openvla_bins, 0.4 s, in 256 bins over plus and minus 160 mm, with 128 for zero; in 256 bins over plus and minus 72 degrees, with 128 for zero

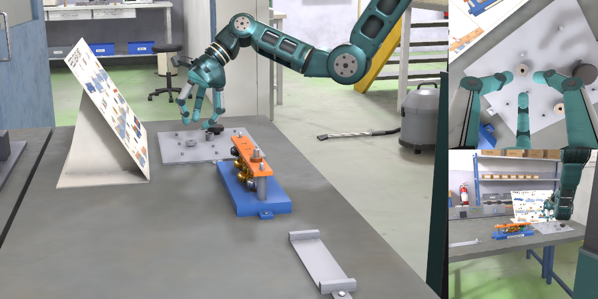R -68 -73 1526, -24 91 33, 81 0 59, 36, tips 0 -27 152, 23 13 152, -23 13 152. Camera 429, -2 -96 -28

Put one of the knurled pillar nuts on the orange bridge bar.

125 133 130 127 131 122 62 128 128 128 128 128 128 128 128 128
